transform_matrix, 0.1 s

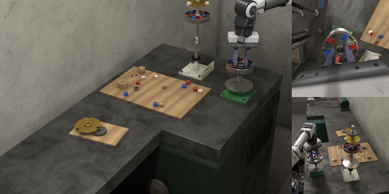R 570 -78 1009, 1 0 -100, 98 22 1, 30. Base. Camera 464 1569 1856, 25 -82 -52, -96 -27 -3
matrix: -0.216 0.976 0.011 0.570 0.976 0.216 0.001 -0.078 -0.001 0.011 -1.000 1.009; gripper: 0.030
base: 0.000 0.000 0.000

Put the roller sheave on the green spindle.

matrix: -0.217 0.976 0.012 0.570 0.976 0.217 0.001 -0.078 -0.002 0.012 -1.000 1.005; gripper: 0.024
